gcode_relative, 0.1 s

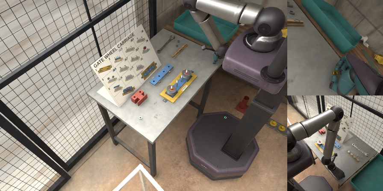R 292 -174 797, 0 0 -100, 35 -94 0, 5, tips 18 32 106, 18 60 107, 7 44 71, -10 40 63, -21 40 57. Base. Camera -75 898 1883, 42 -42 -81, -76 -65 -6

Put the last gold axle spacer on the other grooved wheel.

G91 G1 X1.5 Y5.5 Z7.6 A0.0 B0.0 C1.8 S0.0
